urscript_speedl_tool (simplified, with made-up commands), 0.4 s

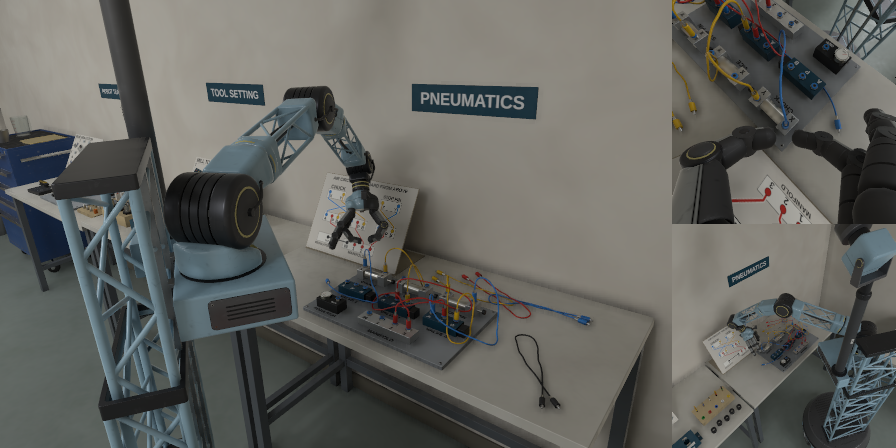R 55 669 1519, 1 81 -58, -100 1 -1, 19, tips 0 -22 158, 30 109 169, 0 20 160, -30 109 169. Camera 795, -2 37 93, 100 6 0

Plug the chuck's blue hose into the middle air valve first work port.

speedl(in_tool([0.011, -0.004, -0.015, 0.00, 0.00, 0.00]), a=5)
rq_move(223)
set_thumb([0.000, 0.000, 0.000])
set_index([0.000, 0.027, -0.021])
set_middle([0.000, 0.000, 0.000])
set_ring([0.000, 0.026, -0.021])
